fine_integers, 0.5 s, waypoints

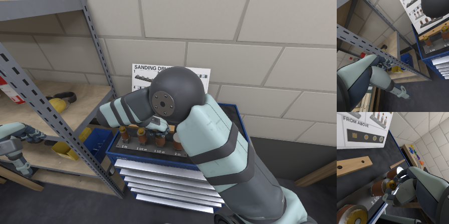R 450 -130 103, -1 0 -100, -29 -96 0, 11, tips 15 22 91, 14 55 92, 6 38 52, -8 36 47. L 398 199 272, 1 -1 -100, -100 0 -1, 81, tips 13 10 103, 18 -89 104, 3 -89 105, -11 -90 102. Base. Camera 130 -31 549, 67 -29 -68, -39 -92 0
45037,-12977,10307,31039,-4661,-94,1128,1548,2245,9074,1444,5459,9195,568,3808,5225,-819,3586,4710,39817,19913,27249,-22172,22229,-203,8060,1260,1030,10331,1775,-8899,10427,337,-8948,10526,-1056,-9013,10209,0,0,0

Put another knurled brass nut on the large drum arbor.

45211,-13051,10264,31420,49,-110,1403,1552,2027,9075,1446,5560,9195,567,3759,5292,-816,3543,4746,39893,19935,27215,-22171,22225,-186,8060,1259,1028,10332,1776,-8899,10427,337,-8948,10526,-1057,-9014,10208,1,-4,0
